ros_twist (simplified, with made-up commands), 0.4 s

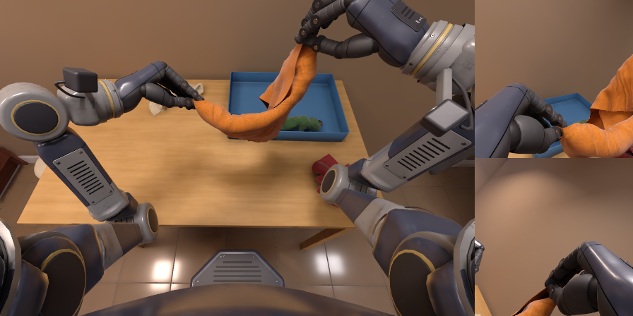R 416 -106 1333, 51 61 -61, 39 48 79, 0, tips 13 49 120, 19 54 125, 4 54 125, -13 49 122, -27 51 109. L 406 86 1215, 5 -75 -66, -95 17 -26, 0, tips 16 -48 123, 25 -52 126, 3 -46 124, -12 -46 122, -28 -49 110. Base. Head 0 60. Camera 100 0 1522, 50 0 -87, 0 -100 0

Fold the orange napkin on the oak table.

right_twist: {linear: {x: 0.002, y: -0.020, z: -0.057}, angular: {x: -0.05, y: 0.05, z: 0.00}}
right_gripper: {position: 0.000}
right_thumb: {thumb_x: 0.000, thumb_y: 0.000, thumb_z: 0.000}
right_index: {index_x: 0.000, index_y: 0.000, index_z: 0.000}
right_middle: {middle_x: 0.000, middle_y: 0.000, middle_z: 0.000}
right_ring: {ring_x: 0.000, ring_y: 0.000, ring_z: 0.000}
right_little: {little_x: 0.000, little_y: 0.000, little_z: 0.000}
left_twist: {linear: {x: 0.020, y: 0.052, z: 0.084}, angular: {x: 0.26, y: -0.38, z: -0.18}}
left_gripper: {position: 0.000}
left_thumb: {thumb_x: 0.000, thumb_y: 0.000, thumb_z: 0.000}
left_index: {index_x: 0.000, index_y: 0.000, index_z: 0.000}
left_middle: {middle_x: 0.000, middle_y: 0.000, middle_z: 0.000}
left_ring: {ring_x: 0.000, ring_y: 0.000, ring_z: 0.000}
left_little: {little_x: 0.000, little_y: 0.000, little_z: 0.000}
cmd_vel: {linear: {x: 0.000, y: 0.000}, angular: {z: 0.000}}
head: {pan: 0.00, tilt: 0.00}
